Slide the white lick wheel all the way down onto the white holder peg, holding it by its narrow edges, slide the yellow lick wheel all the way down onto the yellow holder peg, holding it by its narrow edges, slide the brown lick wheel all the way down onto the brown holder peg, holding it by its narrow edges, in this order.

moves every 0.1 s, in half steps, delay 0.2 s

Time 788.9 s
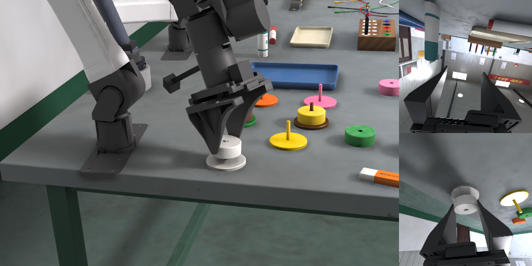C524 R504609468533590472567498574049 L536586632593523470531497595075

R508516498502502494500
hold
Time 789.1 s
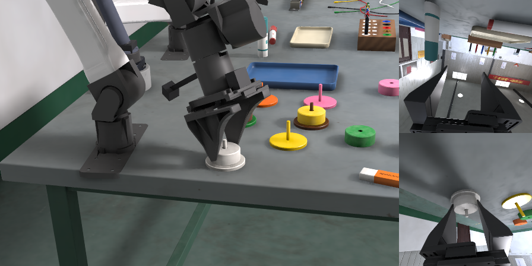C524 R505609468535589472567497574049 L536586632593523470531497595075

hold
R498516503503502499523
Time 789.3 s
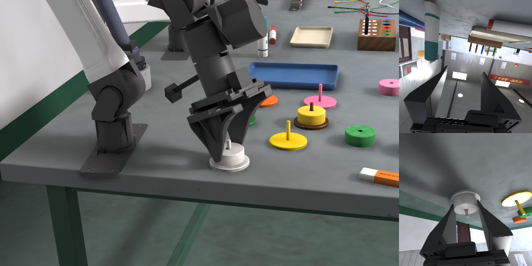C524 R506609468537589471567496574049 L536586632593523470531497595075

hold
R498514503
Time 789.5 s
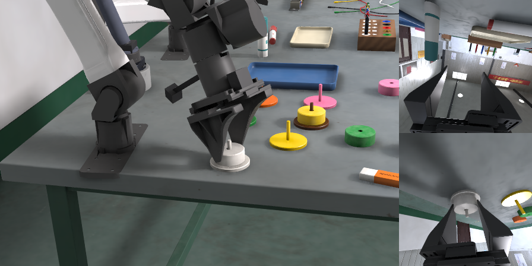C524 R506609468537589471567496574056 L536586632593523470531497595075

hold
hold
